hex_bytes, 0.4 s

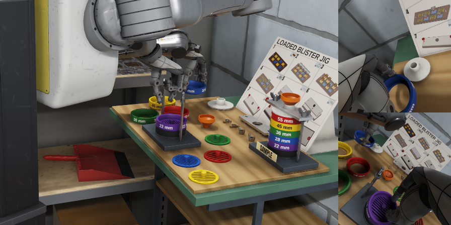R 19 538 1589, 0 100 1, 86 -1 51, 9, tips 16 33 134, 17 69 135, 7 46 77, -11 43 71. L 122 588 1895, 0 100 1, -59 1 -81, 88, tips 10 0 134, 25 -105 137, 6 -105 135, -11 -103 131. Base. Camera 685, 2 34 94, 100 -6 0

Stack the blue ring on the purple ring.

6B14D68068008134C3EA18008008008008008007F6811820800800800AD6B2A6C48008008004AB7EF7F8800800800800800800800800800800800800800
